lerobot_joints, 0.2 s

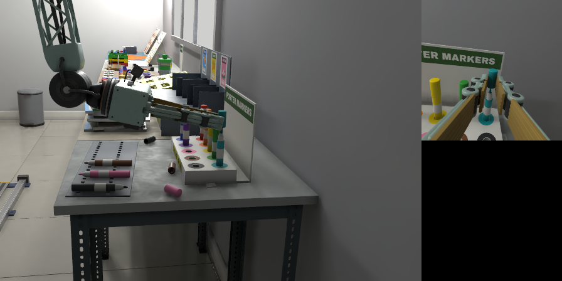R joints 28 65 103 -25 -68 5, 1019 -380 151, 98 -8 -20, -9 -100 0, 18. Torso joints 194. Base. Camera 823 -1379 388, 18 94 -27, 98 -18 4
{"j1.pos": 28.1, "j2.pos": 65.3, "j3.pos": 103.2, "j4.pos": -24.7, "j5.pos": -67.8, "j6.pos": 5.0, "grip.pos": 10, "t1.pos": 193.9, "forward.pos": 0.0, "left.pos": 0.0, "turn_left.pos": 0.0}

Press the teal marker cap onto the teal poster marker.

{"j1.pos": 28.1, "j2.pos": 66.0, "j3.pos": 102.7, "j4.pos": -24.6, "j5.pos": -67.8, "j6.pos": 4.9, "grip.pos": 0, "t1.pos": 193.8, "forward.pos": 0.0, "left.pos": -0.1, "turn_left.pos": 0.0}
